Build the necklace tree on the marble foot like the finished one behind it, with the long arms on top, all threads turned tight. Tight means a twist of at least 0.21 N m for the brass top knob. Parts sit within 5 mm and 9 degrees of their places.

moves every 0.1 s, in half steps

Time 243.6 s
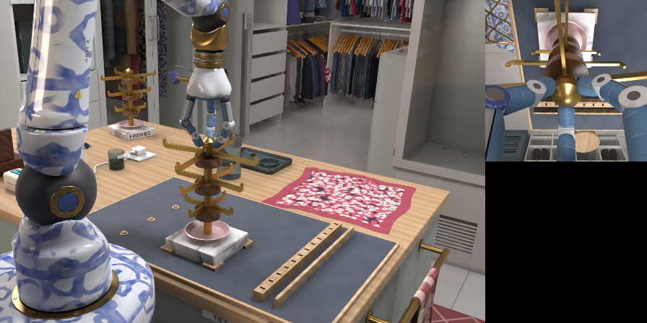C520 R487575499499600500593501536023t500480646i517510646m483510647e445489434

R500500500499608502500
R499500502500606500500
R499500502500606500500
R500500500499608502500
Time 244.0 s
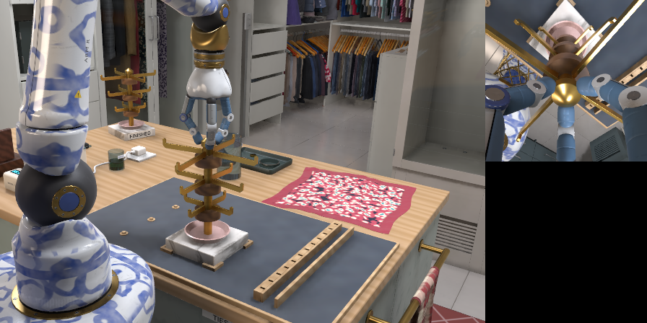C520 R487575499499600500590501456023t500480646i517510646m483509647e445489434

R500500500499608502500
R500500500500608500500
R500500500500608500500
R500500500500608500500
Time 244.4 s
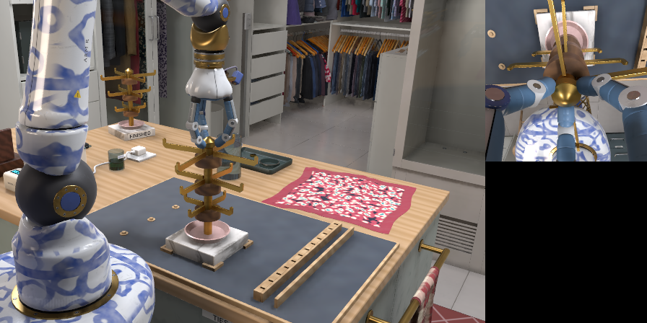C520 R487576499499600500529501404023t500480646i517510646m483509647e445489434

R500500500499606502500
R500500500499600502500
R500500500500562500500
R500498500500522500500
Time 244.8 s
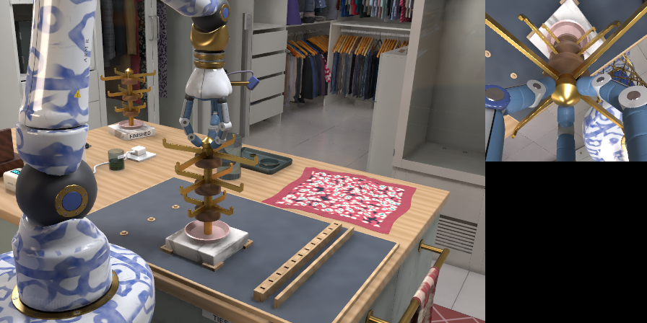C520 R487576499499600500472500404024t500480646i517510646m483509647e444489434

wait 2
R500500500t500509496i488494494m513493494
Rt500503499i496498498m505498498
Rt500499500i501500500m499500500
Rt500499500i501500500m499501500
Rt500498500i501501500m498501500
Rt500498500i502501500m498501500
Rt500497500i503502500m497501500
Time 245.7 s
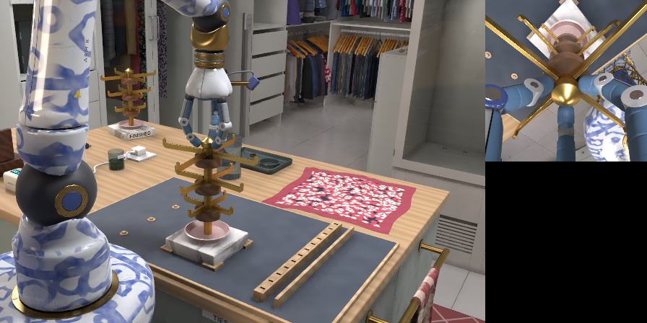C520 R487576499499600500472500404029t500477646i520511646m481511647e445489434

Ri502501500m498501500
Rm497502500
Ri501501500
R500500500500492500500t500499500
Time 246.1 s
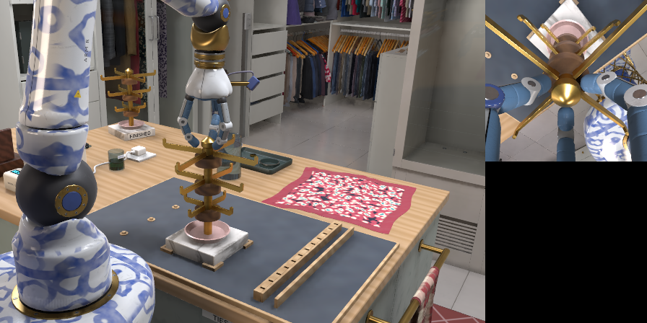C520 R487576499499600500473500404035t500475646i522512646m478513647e445489434

R500500500501454498500
R500500500501414498500
R500498500500394500500
R500498500500390500500
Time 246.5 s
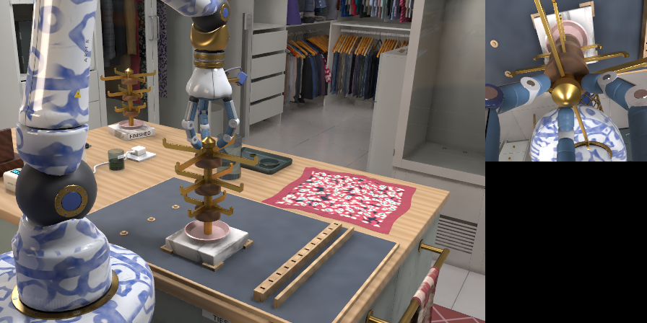C520 R487575499499600500536500407036t500474646i522513647m477513647e445489434

R500500500502392499500
R500500500502392499500
R500500500501390498500
R502500501500390500500
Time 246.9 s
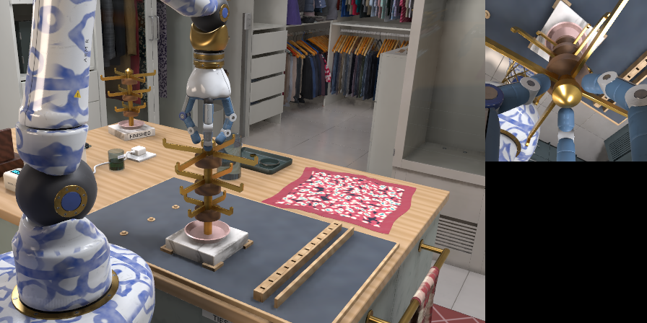C520 R487576499499600500593501464036t500474646i522513647m477513647e444489434

R501500498500392500500
R501500498501392498500
R500500500501392498500
R500500500500390500500
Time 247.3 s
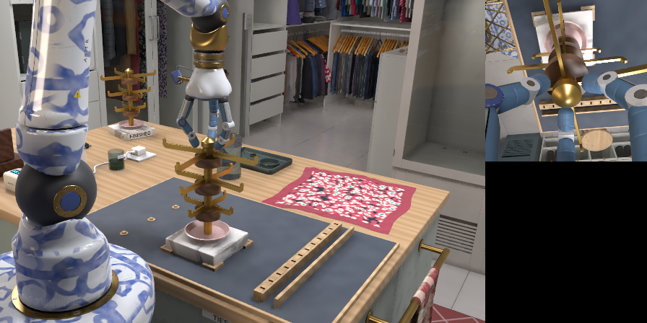C520 R487576499499600500590501545036t500474646i522513647m477513647e444489434

R500498500500390500500
R500498500501390498500
R500500500501392498500
R500500500500392500500
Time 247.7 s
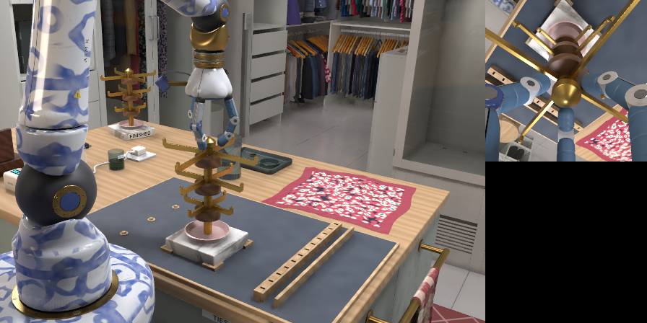C520 R487576499499600500527500596036t500474646i522513647m477513647e445489434

R500500500500390500500
R500500500501390498500
R500500500501392498500
R500500500500390500500
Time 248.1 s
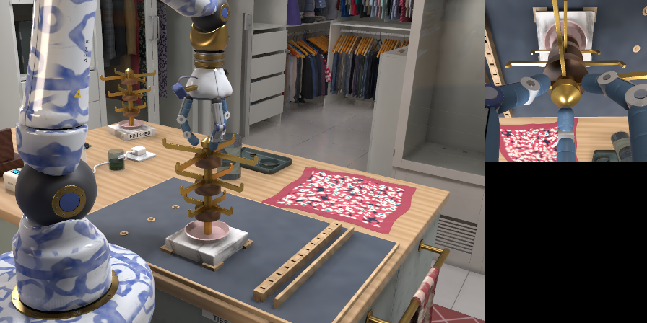C520 R487576499499600500447499585036t500474646i522513647m477513647e445489434

R500500500500390500500
R500498500502390499500
R500498500502392499500
R500500500501392498500
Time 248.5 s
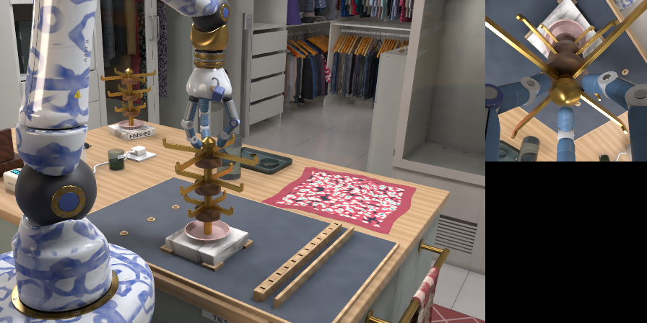C520 R487575499499600501402499518036t500474646i522513647m477513647e445489434

R500500500501392498500
R500500500501390498500
R501500498501392498500
R500500500500400500500
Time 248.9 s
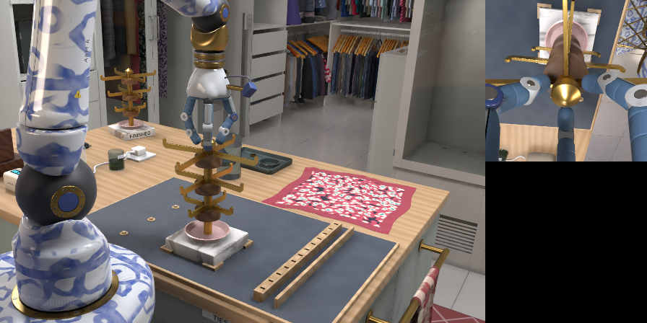C520 R487576499499600500420499440036t500474646i522513647m477513647e445489434

R500500500500438500500e507500496
R500500500500478500500
hold
hold
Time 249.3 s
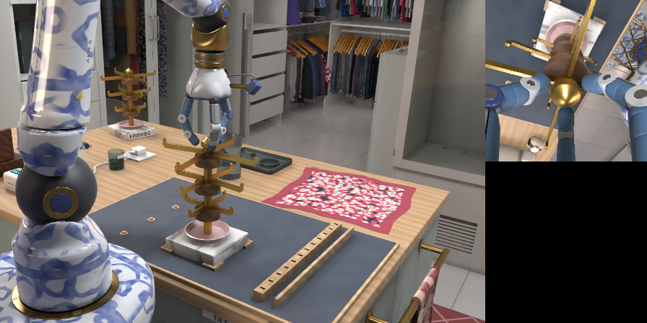C520 R487576499499600500433499426036t500474646i522513647m477513647e446489433

Rt500502500i498499500m503498499
Rt500504500i496498500m505497499
Rt500504500m505497500
Rt500504500i496498500m504498500
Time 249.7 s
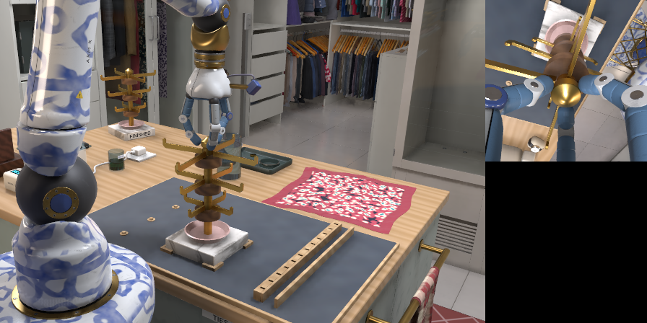C520 R487576499499600500432499426028t500478646i519511647m482510647e446489433

Rt500504500i496497500m504498500
Rt500499500i500499500m501500500
Rt500504498i494496497m507496497
Rt500510495i488493493m513492493
R500500500500508500500t500513494i483491491m517490491
R500498500500546500500i484491492m516491491
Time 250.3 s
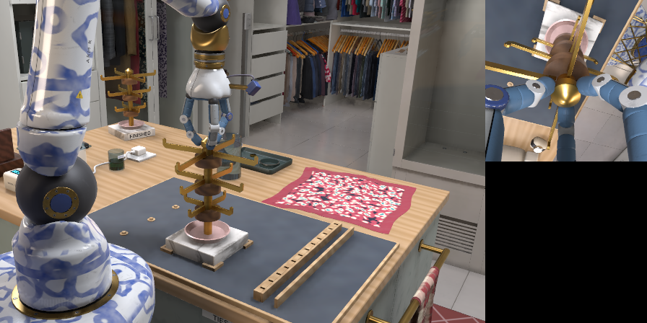C520 R487576499499600500427499432024t500480646i517510646m484510646e446489433

R500498500500586500500
R500498500500604500500
R502498499499610502500
R501498498499610502500
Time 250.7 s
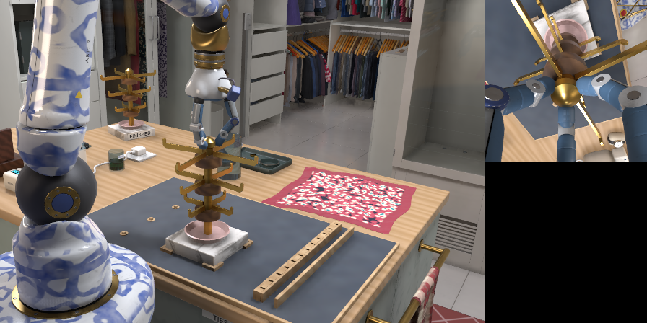C520 R487576499499600501400499503024t500480646i517510646m484510646e445489433

R501498498498610501500
R501498498498608501500
R501498498499608502500
R501498498500610500500i485492492m515490492
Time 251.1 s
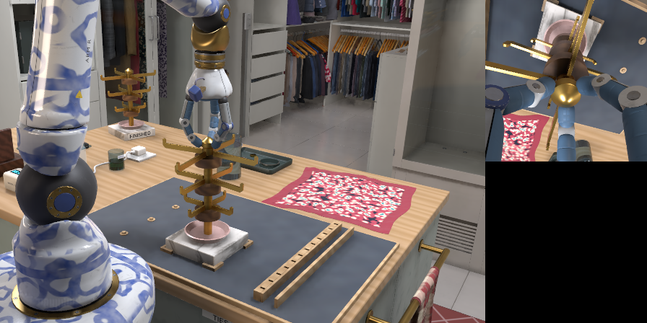C520 R487576499499600501435499576024t500480646i517510646m484510646e445489434

R499498498499610502500
R499498498499610502500
R498498499498610501500
R498498499498608501500
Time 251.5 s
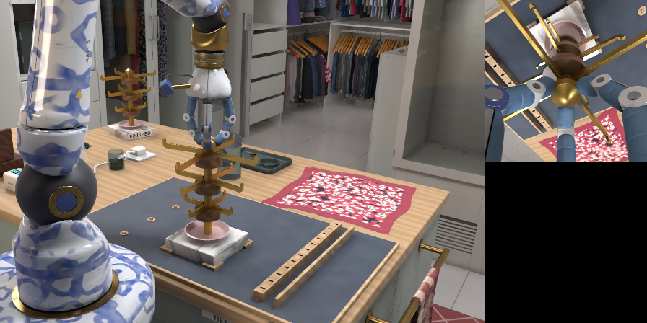C520 R487576499499600500513500599024t500480646i517510646m483510646e445489434

R498498499499608502500
R498498499499610502500
R498498499499610502500
R498498499500608500500
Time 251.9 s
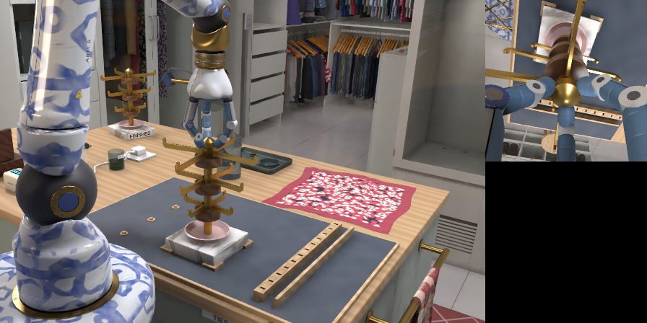C520 R487576499499600500582501557024t500480646i517510646m484510646e445489434

R498498499500608500500
R498498499499610502500
R498498499499610502500
R498498501499608502500m514489491
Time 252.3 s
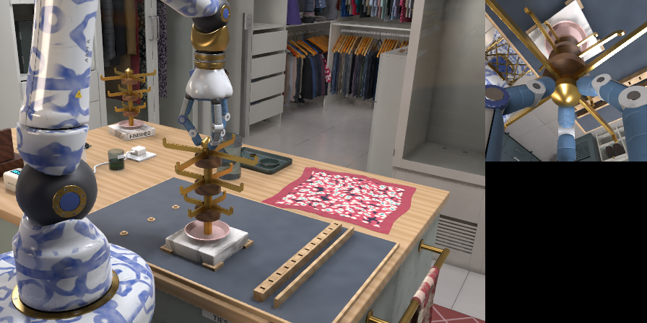C520 R487576499499600500598501478024t500480646i517510646m484510646e445489434

R499498502500610500500
R500498500500610500500
R499498502500610500500
R499498502499610502500
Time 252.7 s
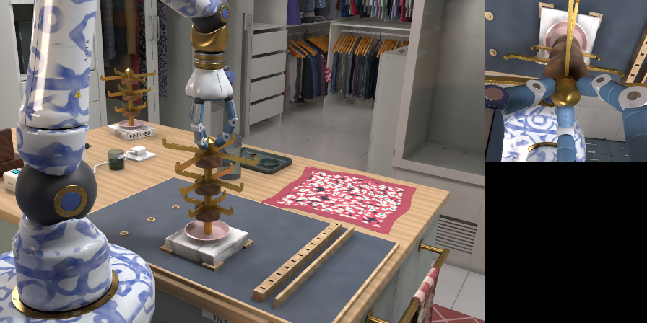C520 R487576499499600500549500413024t500480646i517510646m483509646e445489434

R500498500499608502500
R500498500500608500500
R499498502500602500500
R500498500500564500500
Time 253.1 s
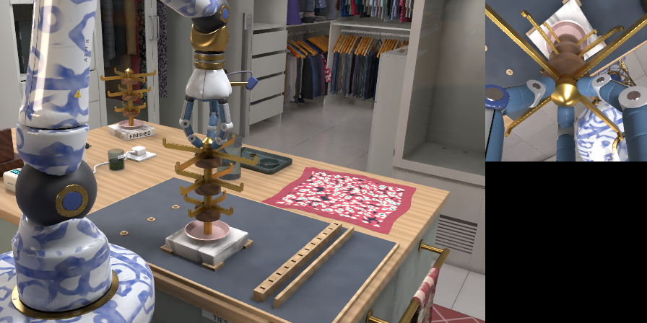C520 R487576499499600500476500403024t500480646i517510646m483509646e445489434

R500498500500522500500
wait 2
Rt500506498i492496496m508495496
Rt500499500i499500500m501500500
Ri501500500m499500500
Rt500499500i501501500m499500500
Rt500498500i502501500m498501500
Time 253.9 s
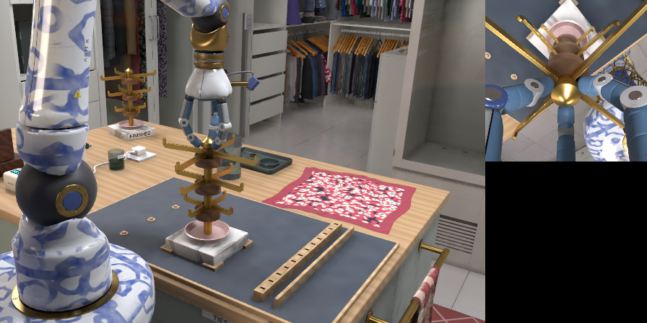C520 R487576499499600500472500404028t500477646i519511646m481511647e444489434

Rt500498500
Ri502501500
Ri502501500m497501500
Rt500499500i502501500m497502500
hold
R500500500500476500500t500499500
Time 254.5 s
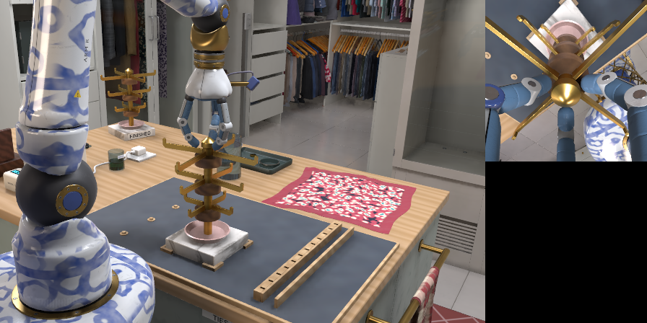C520 R487576499499600500474500403035t500475646i522513647m478513647e444489434

R500500500500432500500i501500500
R500500500500400500500t500499500
R500500500502392499500
R500500500502392499500
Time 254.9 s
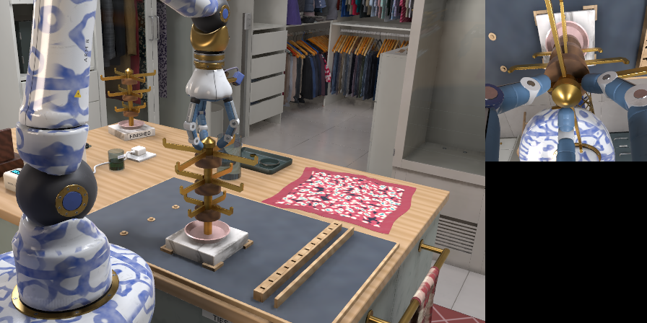C520 R487576499499600501546501411036t500474646i522513647m477513647e444489434

R500498500501390498500
R502498501500390500500
R500500500500390500500
R500500500501392498500
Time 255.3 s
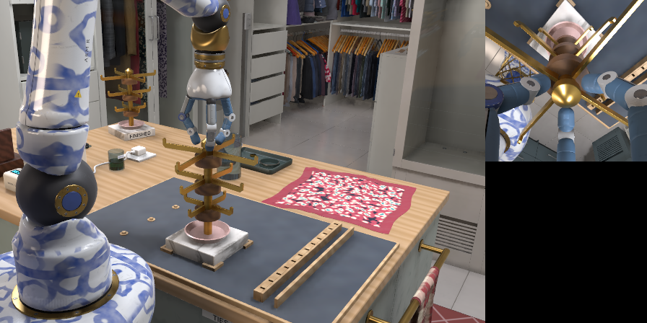C520 R487576499499600500597501474036t500474646i522513647m477513647e445489434

R500500500501392498500
R500500500500390500500
R500500500500390500500
R500500500501390498500
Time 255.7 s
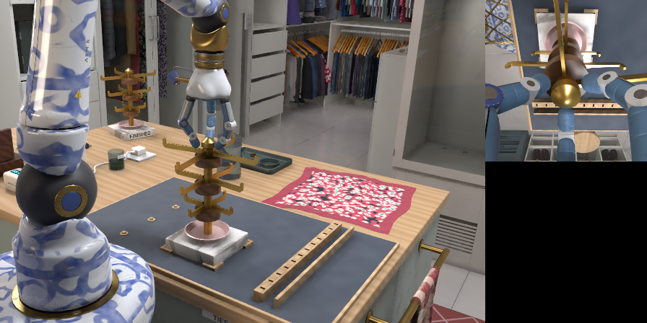C520 R487576499499600500584501554036t500474646i522513647m477513647e445489434

R501500498501392498500
R501498498500392500500
R500498500500390500500
R500500500500390500500
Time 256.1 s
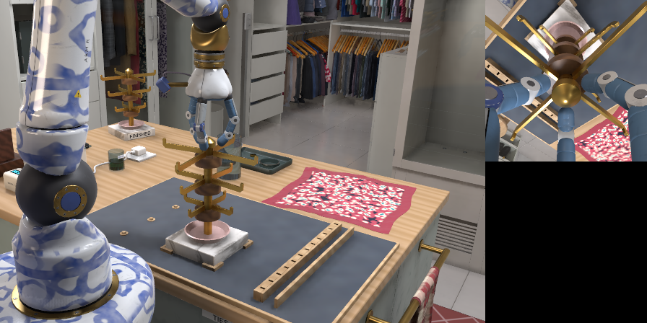C520 R487576499499600500517500599036t500474646i522513647m477513647e445489434

R500500500500392500500
R500500500502392499500
R500500500502390499500
R500500500501390498500
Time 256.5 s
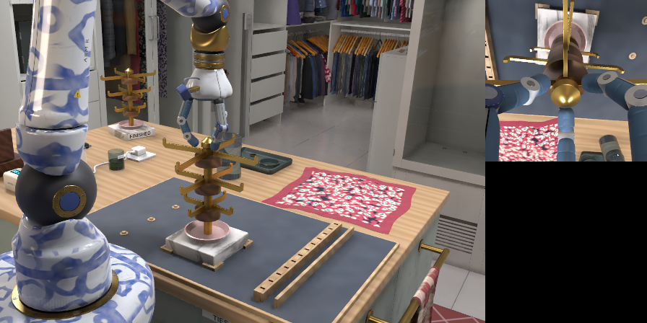C520 R487576499499600501438499579036t500474646i522513647m477513647e445489434

R500500500501392498500
R500500500501392498500
R500498500501390498500
R500498500501390498500
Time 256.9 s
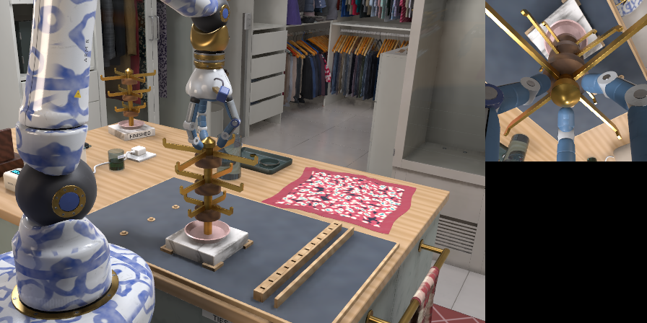C520 R487576499499600501400499507036t500474646i522513647m477513647e445489434

R500500500500392500500e507500496
R500500500500392500500
R502500499501390498500
R498500499501414498500
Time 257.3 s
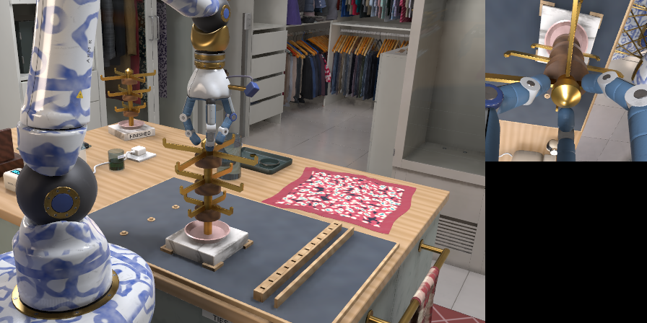C520 R487576499499600500426499433036t500474646i523513647m477513647e446489434

R498498499500460500500
hold
R502500501
hold
Rt500504500i496498500m505497500
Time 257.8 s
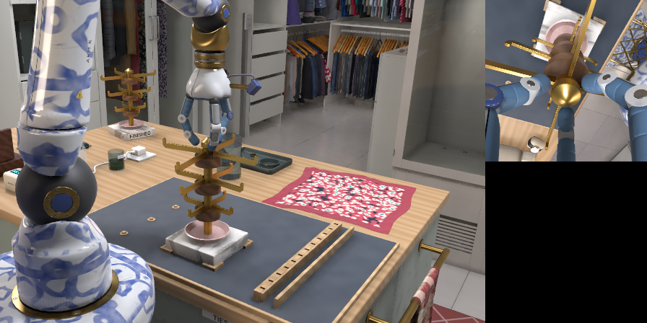C520 R487576499499600500433499426036t500474646i522513647m477513647e446489434

hold
Rt500504501i496498500
Rt500504501i495497500m505497500
Rt500505500m501500500
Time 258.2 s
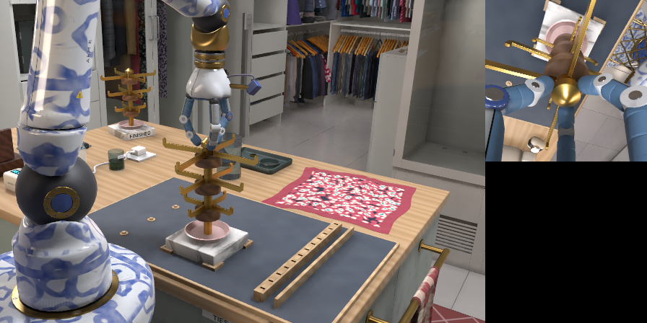C520 R487576499499600500432499426027t500478647i519511647m482511647e446489434

Rt500503498i497498498m504498498
Rt500507496i491495495m510494495
Rt500509495i488493493m513492493
R500500500500524500500
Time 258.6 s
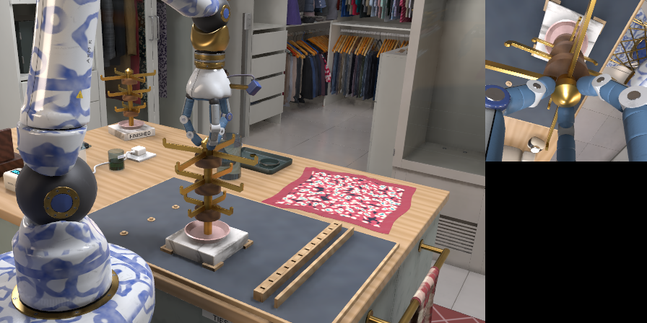C520 R487576499499600500431499428024t500480646i518510646m483510646e446489434

R500500500500568500500m512493494
R500498500500598500500i489494495
R500498500500608500500t500509496i488494494
R500498500499610502500t500511496i486493493m513492493
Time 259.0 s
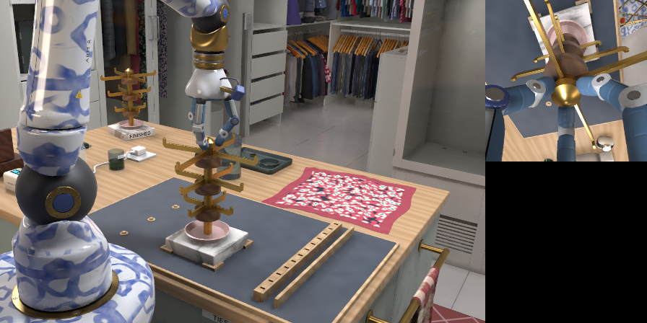C520 R487576499499600500400499493024t500480646i518510646m483510646e445489434

R500498500499610502500t500512495i484492492m515491492
R500500500499608502500m516490492
R500500500499610502500
R500498500498610501500
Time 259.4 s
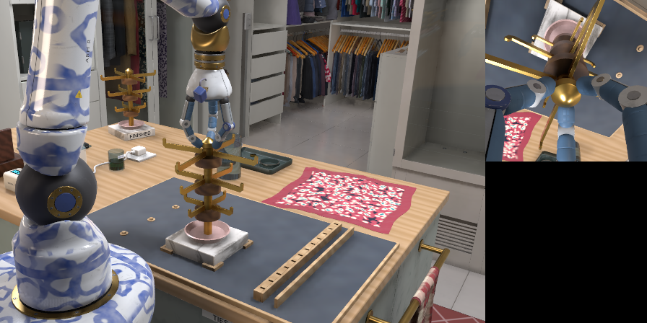C520 R487576499499600501428499569024t500480646i518510646m483510646e445489434

R500498500498610501500
R498500499500608500500
R498500499500608500500
R498498499499610502500
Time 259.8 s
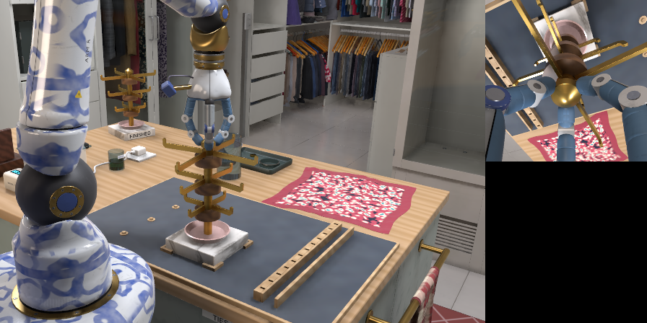C520 R487576499499600500502500600024t500480646i517510646m483510647e445489434

R500500500499610502500
R500500500499608502500
R498498499499608502500
R498498499499610502500
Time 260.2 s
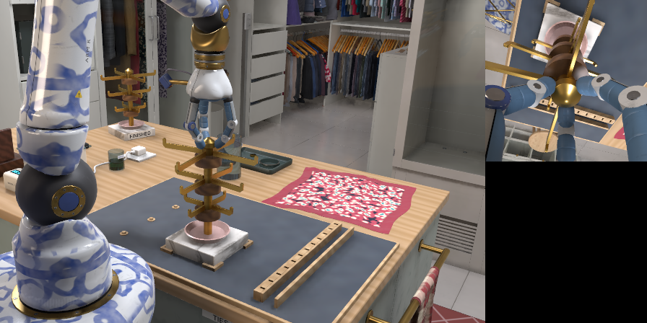C520 R487576499499600500575501566024t500480646i517510646m483510647e445489434

R498500499499610502500
R500500500500610500500
R500500500500610500500
R500500500499608502500
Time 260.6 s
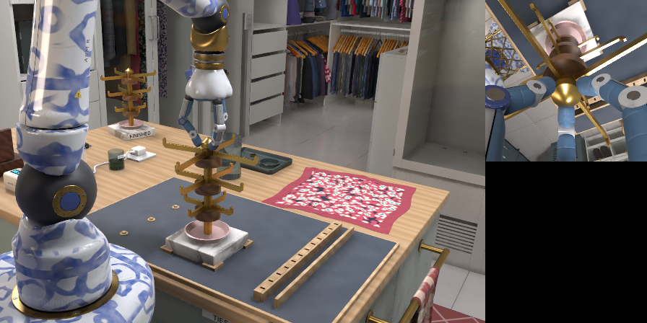C520 R487576499499600500599501488024t500480646i518510646m483510646e445489434

R500498500499608502500
R500498500500610500500
R500500500500610500500
R500500500500608500500
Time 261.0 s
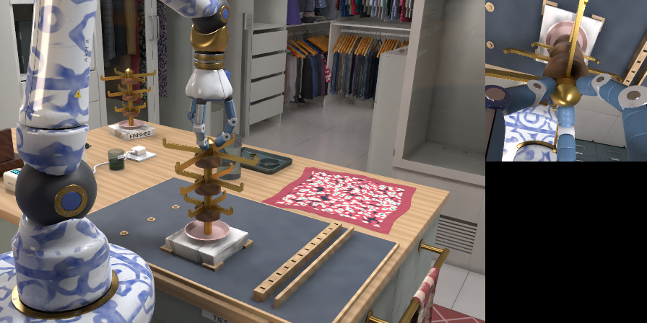C520 R487576499499600500558501419024t500480646i518510646m483510646e445489434

R500500500499608502500
R500500500499610502500
R500500500500610500500
R500498500500584500500
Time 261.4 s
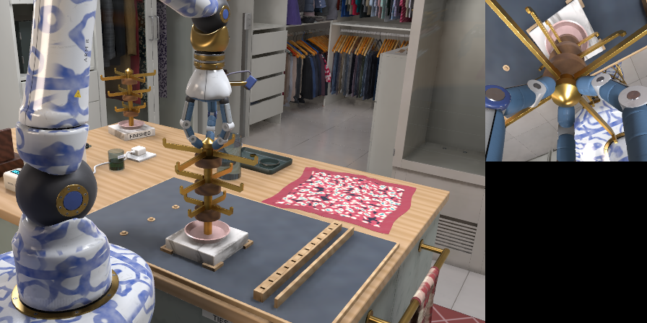C520 R487576499499600500482500402024t500480646i518509646m484510646e444489434

R500498500500540500500i483493492m515490491
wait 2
Rt500509496i487494494m512492494
Rt500503499i496498498m504497498
Rt500499500i501500500m500501500
Rt500499500i501501500m499501500
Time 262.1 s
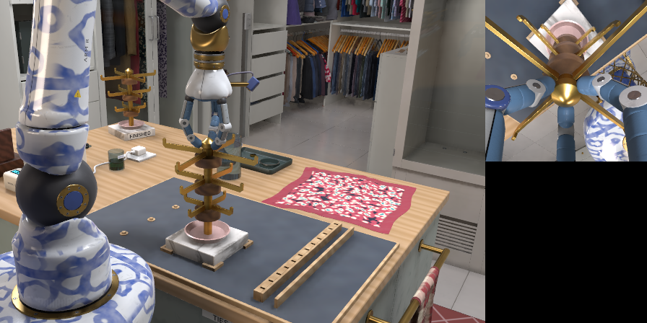C520 R487576499499600500472500404027t500478647i519510647m482510647e444489434

R500500500t500498500i501501500m499501500
Rt500498500i502501500m498501500
Rt500497500i503502500m497502500
Ri502501500
Rm497501500
Rt500499500i501501500m498501500
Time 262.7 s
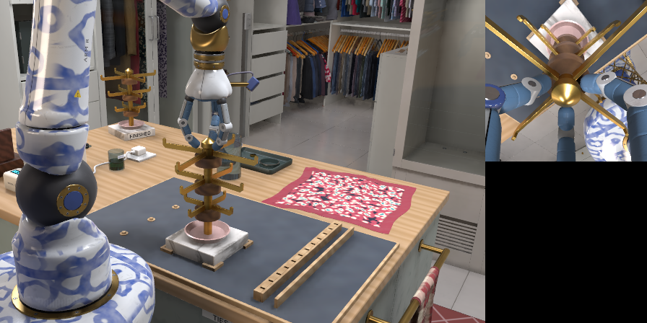C520 R487576499499600500472500404034t500475647i522512647m479512647e444489434

R500500500500492500500
R500500500500454500500
R500500500500414500500
R500500500501396498500
